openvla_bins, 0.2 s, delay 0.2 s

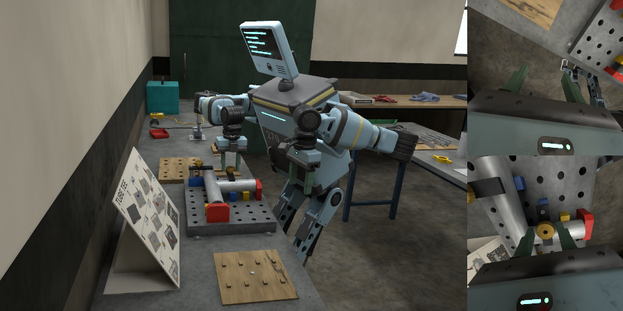R -12 47 1391, -4 95 32, 97 -4 23, 45. L 201 90 1092, -3 94 33, -40 -31 86, 69. Base. Camera 649, 4 -94 -33

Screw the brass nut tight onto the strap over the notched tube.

128 128 128 125 207 155 66 128 128 128 128 128 128 160 128 128 128
